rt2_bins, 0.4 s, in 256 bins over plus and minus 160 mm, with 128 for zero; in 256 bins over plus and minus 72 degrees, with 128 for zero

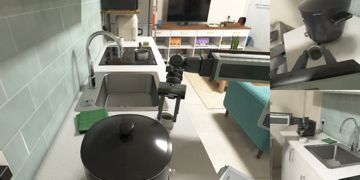R 408 488 122, -37 74 -56, 89 45 0, 48. Camera 111 973 543, 61 -63 -48, -72 -70 0

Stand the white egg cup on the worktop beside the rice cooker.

0 116 145 95 108 118 130 167
